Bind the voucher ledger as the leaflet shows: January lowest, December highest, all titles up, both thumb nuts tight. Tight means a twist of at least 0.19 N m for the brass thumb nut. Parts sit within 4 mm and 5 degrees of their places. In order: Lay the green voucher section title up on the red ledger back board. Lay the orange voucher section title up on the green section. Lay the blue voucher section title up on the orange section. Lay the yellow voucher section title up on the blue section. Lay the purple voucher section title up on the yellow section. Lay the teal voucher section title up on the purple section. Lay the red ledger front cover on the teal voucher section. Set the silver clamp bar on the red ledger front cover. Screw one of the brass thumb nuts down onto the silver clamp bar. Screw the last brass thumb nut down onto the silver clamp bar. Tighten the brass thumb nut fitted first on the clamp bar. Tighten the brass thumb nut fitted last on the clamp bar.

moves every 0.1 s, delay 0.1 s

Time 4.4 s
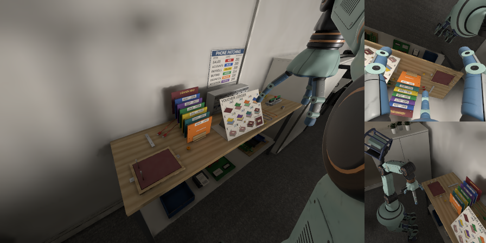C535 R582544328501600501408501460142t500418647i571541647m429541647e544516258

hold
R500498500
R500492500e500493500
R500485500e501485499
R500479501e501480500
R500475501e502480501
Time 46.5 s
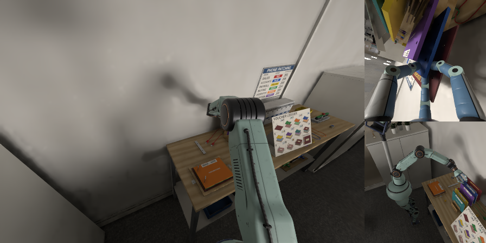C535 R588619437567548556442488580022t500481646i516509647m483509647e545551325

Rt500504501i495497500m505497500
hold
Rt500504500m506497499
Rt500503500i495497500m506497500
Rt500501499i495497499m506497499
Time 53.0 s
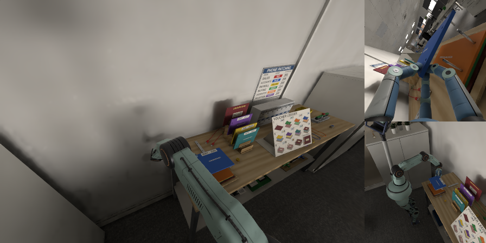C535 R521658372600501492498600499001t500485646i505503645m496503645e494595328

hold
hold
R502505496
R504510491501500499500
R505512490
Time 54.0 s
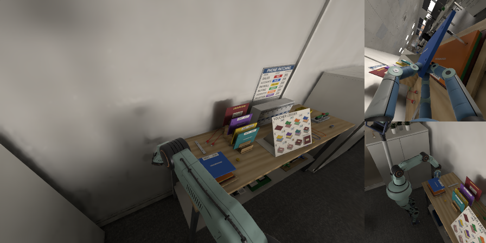C535 R523663368600501491499600500001t500485646i505503645m496503645e494597328

R500500499
R500501499
R500502500
R500503500
R500504500
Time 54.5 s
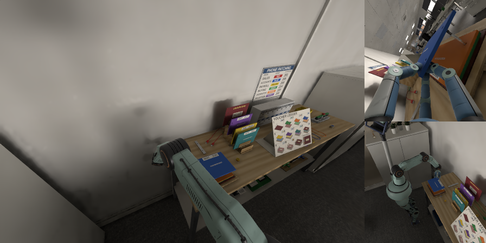C535 R523664367600501491499600500001t500485646i505503645m496503645e493598328

R500505500
R500505500
R500504500
R500504500
R500504500
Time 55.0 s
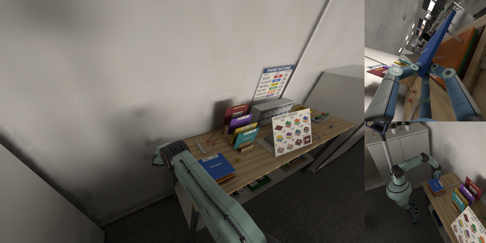C535 R523667368600501491499600500001t500485646i505503645m496503645e493601328

R500503500
hold
hold
hold
R500505500501500500500
R501510500
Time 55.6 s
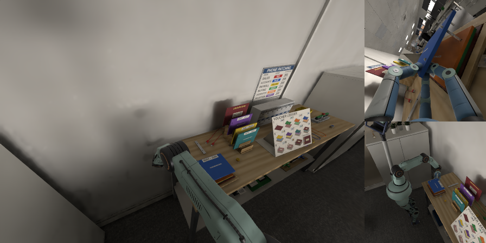C535 R523668368600501491499600501001t500485646i505503645m496503645e493602328

R501512500
R500512500
R500509500500500502500
R500505500500500503500
R500502500500500502500
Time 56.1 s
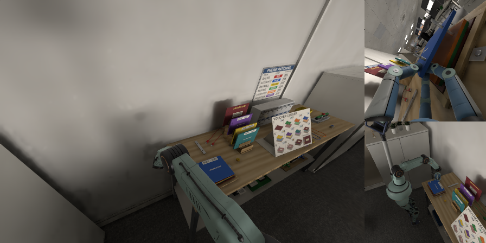C535 R523674368600504491497600501001t500485646i505503645m496503645e493605328

hold
R500500500500500500500
hold
R500500500500500500500t500524486i473485477m526484477
Rt500509496i490494494m510494494
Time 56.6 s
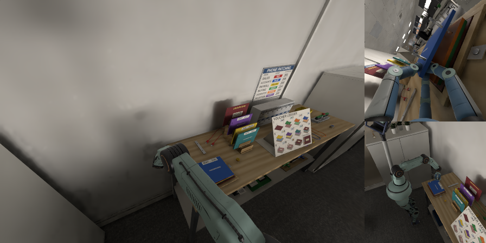C535 R523674368599505491495600501001t500485646i505503645m496503645e493605328

Rt500499500i501500500m499500500
R499500500500500500500t500497500i503502500m498502500
R497500501500499501500t500496500i504502500m496502500
R489500504501497503500t500495499i509505500m492505500
R482498506501495505500t500497500i510506501m491504501
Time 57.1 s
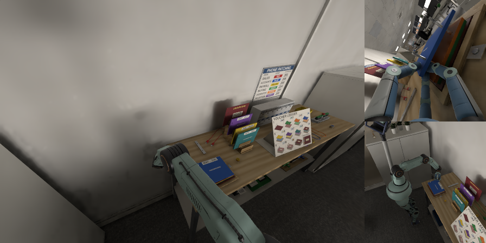C535 R522675368599507492493600501010t500481647i509505646m492505646e492605327

R477494507500493507500t500502500i509505501m491504501
R477487507500491508500i506503501m495502501
R483471505500490510500i502500500m499501500
R492456502499489512500i498499500
R500450503502489513500i497498500
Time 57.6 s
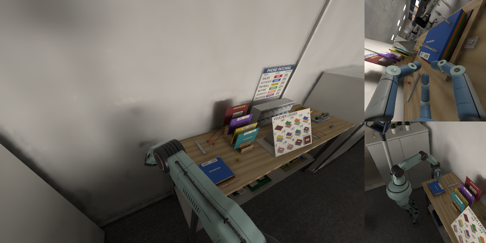C535 R512665372597522508478598499024t500482646i519511647m483510647e489584321

R506453505505492513500
R513467508509497512500m500499500
R520477512513500510500
R524485514515503509500
R525489513515504509500
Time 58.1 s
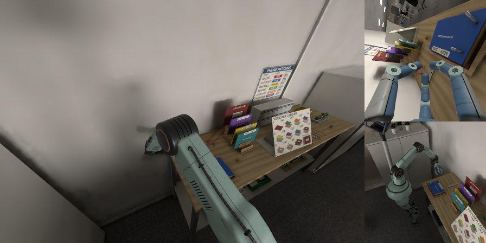C535 R518647376589540523457590512021t500482646i516509647m484509647e500558316

R525490512515504509500
R525490513515504508500
R524490513515503508500
R524490513515503509500
R525490512515504509500
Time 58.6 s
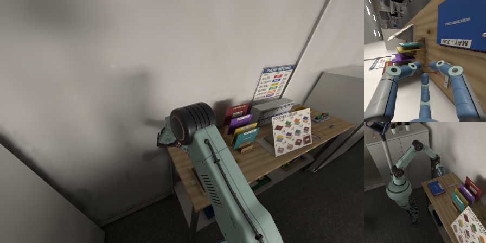C535 R532641384583547529445574539021t500482646i516509647m484509647e511549314

R525490512515504508500
R524490513515503508500
R524490513515503509500
R524490512515504509500
R525490512515504509500
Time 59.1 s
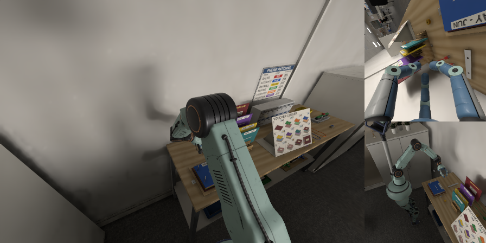C535 R545636391577551537438549562021t500482646i516509647m484509647e521542312

R525491512515503508500
R525490513515503508500
R525490513515504509500
R524490512515504509500
R524491512515503508500
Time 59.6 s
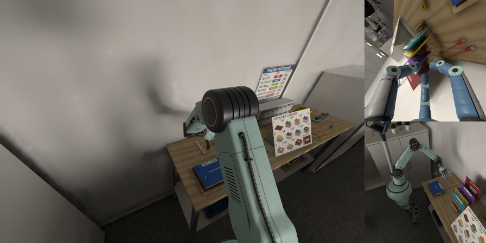C535 R559631398572552546438518576021t500482646i516509647m484509647e530537310

R526491513515503508500
R530494515514503508500
R534499517512503507500
R536507517508502505500
R535512516504500502500
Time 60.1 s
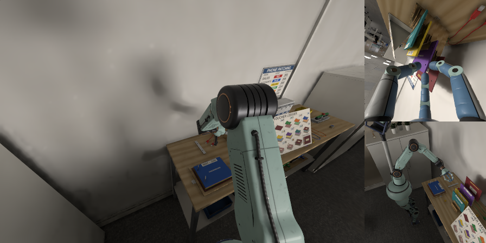C535 R575628407568549555442490581021t500482646i516509647m484509647e539537312

R529512513
R522510510
R511506505
hold
R500500500
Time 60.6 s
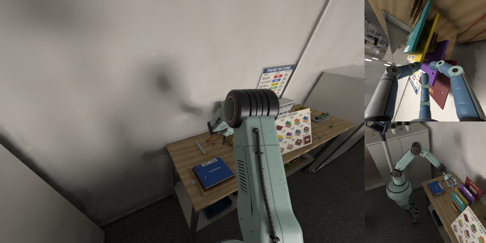C535 R587633412567549556442487581021t500482646i516509647m484509647e544541317

hold
hold
R507504504
R514508507500501500500
R515508508
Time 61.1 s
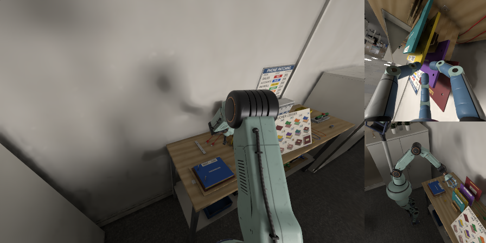C535 R590635414568549555442488581021t500482646i516509647m484509647e545543319

R515507507
R514506506
R512505505
R507504503
hold
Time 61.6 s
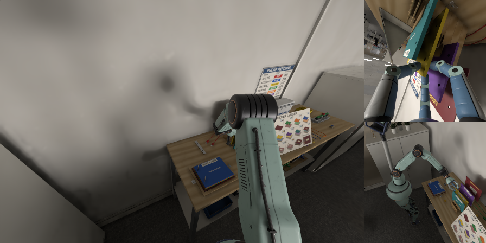C535 R597638417568549555443488581021t500482646i516509647m484509647e549547322

hold
hold
Rt500505500i496498500m504498500
hold
Rt500505500i495497500m505498500
Rt500499500i495497500m505497500
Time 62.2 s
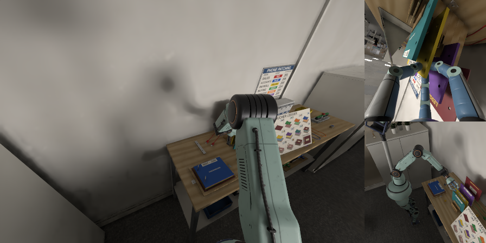C535 R597638417568549555443488581014t500485647i513508647m487508647e549546322

Rt500499500i500499500m505497500
Rm505496499
Rm506496499
Rm506496499
Rt500502499i499499499m504497499
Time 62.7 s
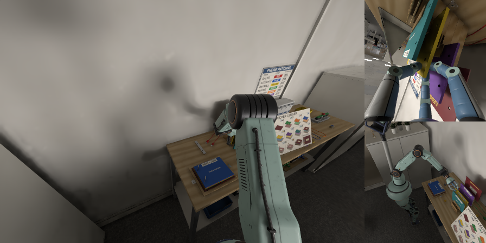C535 R597638417568548555443488581011t500484647i513507647m492505648e549546322

Rt500514493i484491490m515490489
Rt500525485i471484478m527483475
Rt500532478i465480467m534479463
R500495500499500502500t500530479i468481469m532479465
R499486499497500507500i469481470m531479466
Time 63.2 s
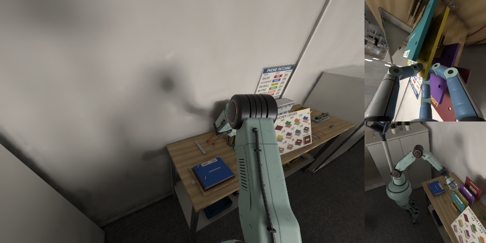C535 R597637417567550555443488581002t500487645i506505644m497505645e549546321

R497478498495500512500
R495474497493499515500t500529481
R493472497492499517500
R492472497492500518500
R492475497492500517500
